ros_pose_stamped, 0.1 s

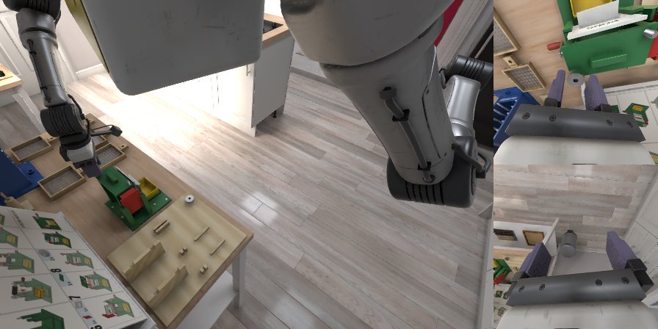R 575 -235 314, 3 7 -100, 52 -85 -5, 94. L -197 279 172, 0 0 -100, -13 -99 0, 35. Base. Camera -111 -393 721, 41 56 -72, 82 -57 3
right_pose: {position: {x: 0.5752, y: -0.2349, z: 0.3137}, orientation: {x: -0.962, y: -0.270, z: -0.022, w: 0.030}}
right_gripper: {position: 0.0940}
left_pose: {position: {x: -0.1968, y: 0.2788, z: 0.1723}, orientation: {x: -0.998, y: 0.064, z: 0.000, w: 0.000}}
left_gripper: {position: 0.0352}
base: {forward: 0.0000, left: 0.0000, turn_left: 0.000}

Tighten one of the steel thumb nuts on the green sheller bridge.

right_pose: {position: {x: 0.5753, y: -0.2349, z: 0.3137}, orientation: {x: -0.962, y: -0.270, z: -0.022, w: 0.030}}
left_pose: {position: {x: -0.1969, y: 0.2778, z: 0.1703}, orientation: {x: -0.982, y: -0.188, z: 0.000, w: 0.000}}
